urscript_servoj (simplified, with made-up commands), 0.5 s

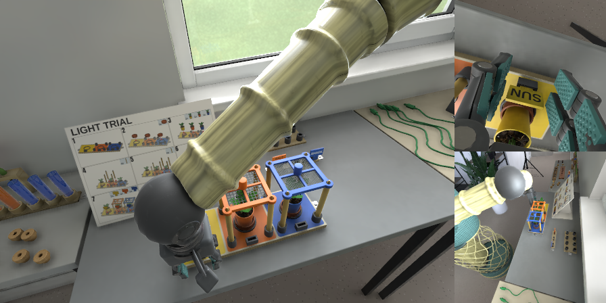R joints 105 5 60 95 -84 -64 111, 704 161 59, 13 -6 -99, 43 90 0, 52. Torso joints 599. Base. Camera 491 210 517, 61 -44 -66, -64 -77 -8
servoj([1.8343, 0.0926, 1.0406, 1.6562, -1.4716, -1.1104, 1.9460])
rq_move(137)
set_torso([0.599])
set_base([0.000, 0.000, 0.0000])

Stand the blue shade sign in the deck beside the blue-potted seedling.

servoj([1.8640, 0.0960, 1.0506, 1.6701, -1.4453, -1.1209, 1.9431])
rq_move(136)
set_base([0.000, 0.000, -0.0004])
